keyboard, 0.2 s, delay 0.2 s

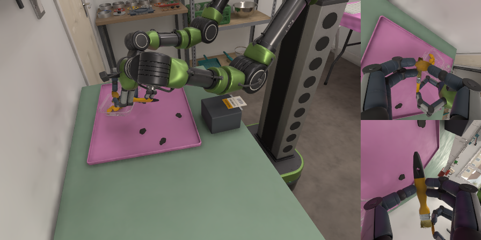R -157 482 692, 36 50 -79, 68 -72 -14, 15, tips 0 -16 129, 12 16 130, -12 16 130. L -235 397 609, -57 79 24, -36 -50 79, 19, tips 0 21 129, 12 -18 130, -12 -12 131. Base. Camera 1411, -5 64 77, 100 7 0

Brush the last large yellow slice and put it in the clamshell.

R> s1 x15 L> x15
